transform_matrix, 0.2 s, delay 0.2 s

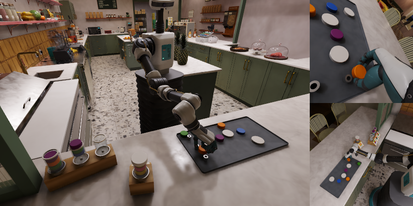R 667 -249 37, 1 0 -100, 79 61 0, 35, tips 15 20 125, 24 70 126, 6 70 125, -10 40 61, -21 40 55. Base. Camera 984 -727 580, -73 49 -48, 57 82 -2
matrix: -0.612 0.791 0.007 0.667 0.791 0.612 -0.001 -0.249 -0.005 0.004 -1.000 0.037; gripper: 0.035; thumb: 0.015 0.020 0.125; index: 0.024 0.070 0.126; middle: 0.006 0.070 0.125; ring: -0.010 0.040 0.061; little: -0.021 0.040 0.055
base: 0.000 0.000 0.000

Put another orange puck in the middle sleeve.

matrix: -0.469 0.883 0.007 0.644 0.883 0.469 -0.002 -0.296 -0.005 0.005 -1.000 0.108; gripper: 0.019; thumb: 0.017 0.039 0.121; index: 0.023 0.059 0.123; middle: 0.006 0.062 0.123; ring: -0.010 0.041 0.057; little: -0.021 0.040 0.053
